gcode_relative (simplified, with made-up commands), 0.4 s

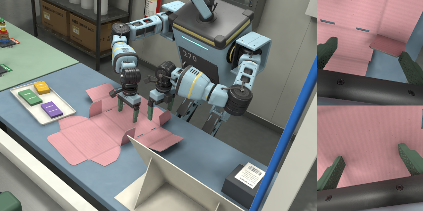R 537 -22 15, 0 0 -100, 1 -100 0, 96. L 480 127 93, -2 1 -100, -100 0 2, 110. Base. Camera 1375 912 933, -62 -55 -56, -72 68 12

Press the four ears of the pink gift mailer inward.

T2 G91 G1 X33.3 Y-0.1 Z3.7 A-0.2 B0.2 C-0.1 S88.2
